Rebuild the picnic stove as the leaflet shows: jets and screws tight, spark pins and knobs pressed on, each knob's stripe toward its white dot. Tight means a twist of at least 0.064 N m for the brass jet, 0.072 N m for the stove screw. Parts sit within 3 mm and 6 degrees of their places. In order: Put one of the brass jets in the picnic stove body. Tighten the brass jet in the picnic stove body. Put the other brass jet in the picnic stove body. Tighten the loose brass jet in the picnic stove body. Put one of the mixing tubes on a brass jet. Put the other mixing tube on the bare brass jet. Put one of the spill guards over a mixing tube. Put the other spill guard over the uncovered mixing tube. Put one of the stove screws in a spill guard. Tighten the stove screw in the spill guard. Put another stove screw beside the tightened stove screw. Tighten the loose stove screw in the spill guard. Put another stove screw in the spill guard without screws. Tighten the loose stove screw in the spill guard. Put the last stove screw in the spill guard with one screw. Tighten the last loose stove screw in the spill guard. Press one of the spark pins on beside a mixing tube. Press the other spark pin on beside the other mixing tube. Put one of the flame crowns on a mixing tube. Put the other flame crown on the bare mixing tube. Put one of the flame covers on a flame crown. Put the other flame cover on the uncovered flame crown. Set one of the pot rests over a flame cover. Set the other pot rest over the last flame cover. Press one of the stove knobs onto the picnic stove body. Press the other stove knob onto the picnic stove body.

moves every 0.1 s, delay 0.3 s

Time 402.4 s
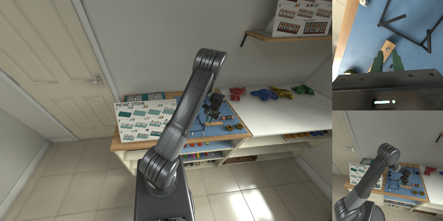C547 R591684386500600500433500574020e547552351 E494546

R499511498501494500500
R499507499
hold
hold
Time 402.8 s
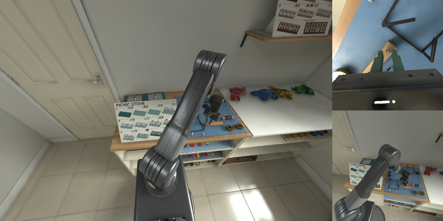C547 R591688386500600500423500564020e548554352 E494546

R500499498500500500480
hold
R499499499
hold
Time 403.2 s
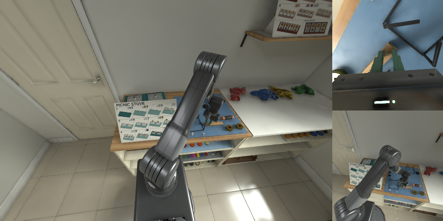C547 R591690386500600501422500562020e548555353 E494546

hold
hold
hold
hold
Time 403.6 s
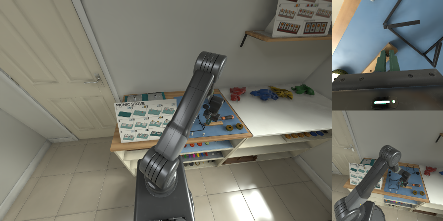C547 R591690386500600501422500562007e548555353 E494546

R500492500
R500483500
R499471500
R495463501500499500500
R484465512500494500500
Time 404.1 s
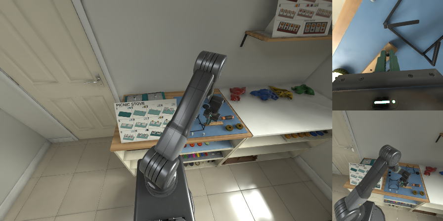C547 R591688386500600500422500562007e548555353 E494546

R471472523500488500500
R462482531499484500500
R459490534500482500500
R458494534500481500500
